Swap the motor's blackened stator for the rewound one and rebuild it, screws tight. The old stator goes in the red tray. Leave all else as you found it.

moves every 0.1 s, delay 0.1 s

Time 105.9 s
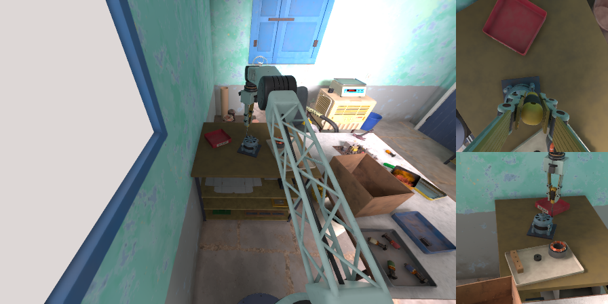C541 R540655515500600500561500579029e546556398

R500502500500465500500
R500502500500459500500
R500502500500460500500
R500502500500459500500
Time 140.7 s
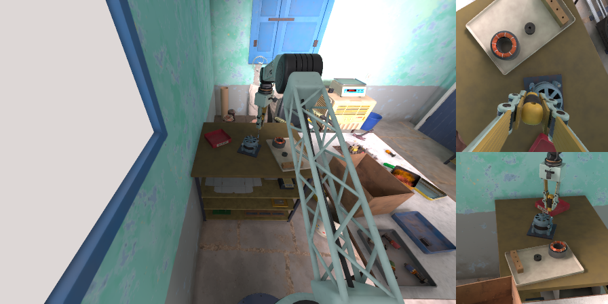C541 R561655506500600500447500415029e559539392

R500501500500459500500
R499501500500459500500
R499502500500460500500
R500502500500460500500
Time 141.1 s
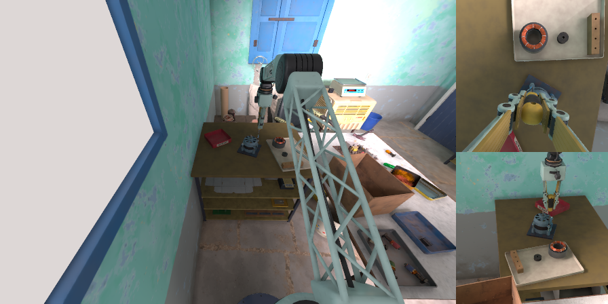C541 R561655506500600500505500400029e559538392

R500502500500459500500
R500502500500459500500
R500501500500461500500
R500501500499471500500
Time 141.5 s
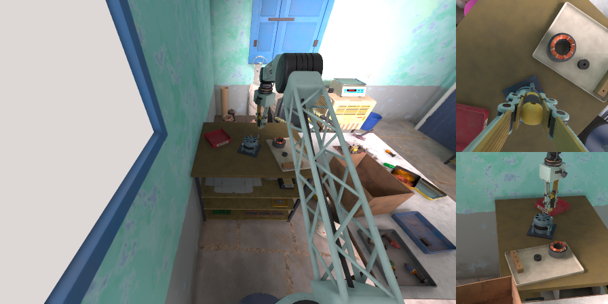C541 R561655506500600501561501421029e559538392

R500501500500484500500
R500499500500497500500
R500496500500507500500
R500495500500521500500
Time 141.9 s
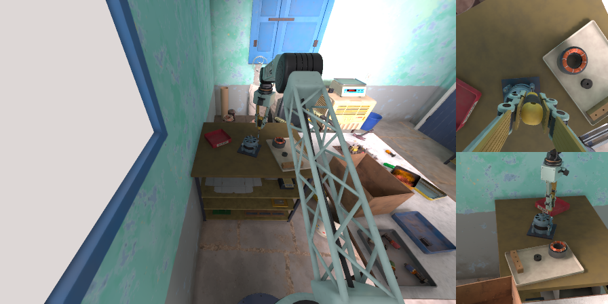C541 R561655506500600501580500440029e559538392

R500495500500534500500
R500498501500540500500
R500500500500541500500
R500499500500540500500
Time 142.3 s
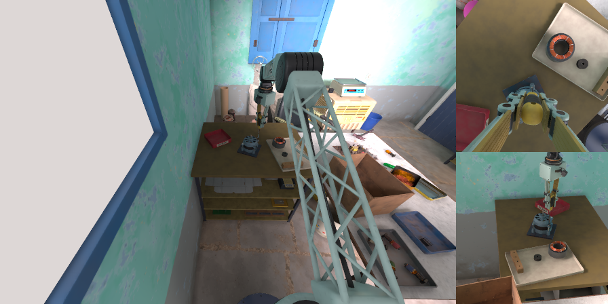C541 R561653506500600500547500412029e558538392

R500499500500540500500
R500500500500541500500
R500500500500541500500
R500500500500541500500
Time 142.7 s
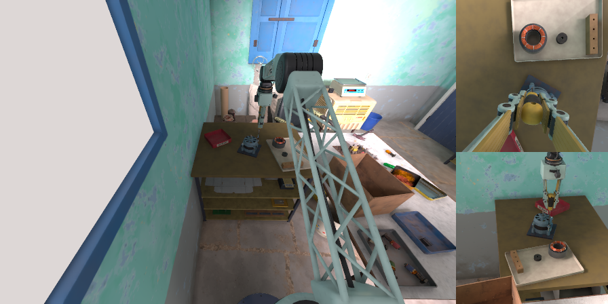C541 R561653506500600500488500401029e558538392

R500500500500541500500
R500500500500541500500
R500500500500540500500
R500500500500540501500
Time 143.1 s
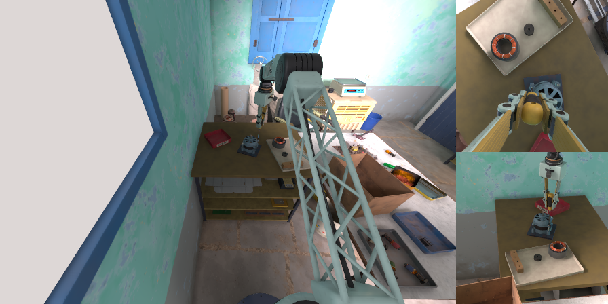C541 R561653506501600500433500426029e558538392

R500500500500540501500
R500500500500541500500
R500500500500541500500
R500500500500541500500
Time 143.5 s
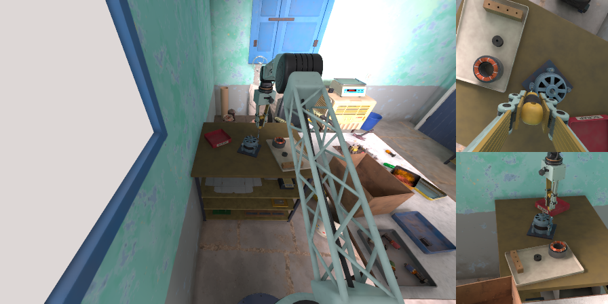C541 R561653506500600500403500477029e559538392

R500499500500541500500
R500500500500541500500
R500500500500541500500
R500500500500541500500
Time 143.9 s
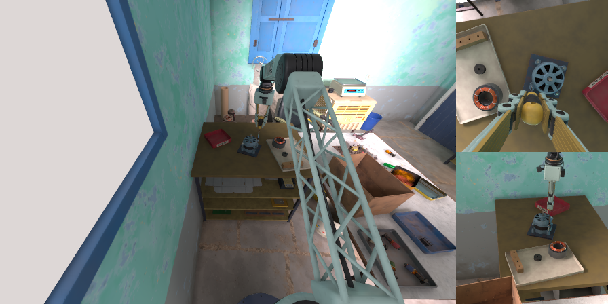C541 R561653506500600500407500538029e559538392

R500500500500540500500
R500500499500540500500
R500500499500541500500
R500500500500541500500
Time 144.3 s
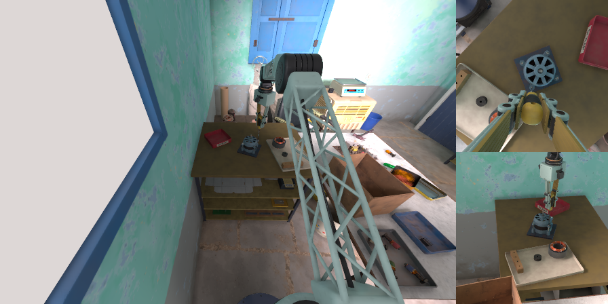C541 R561653506500600500446500584029e559538392

R500500501500540500500
R500500500500541500500
R500500500500541500500
R500500500500540500500
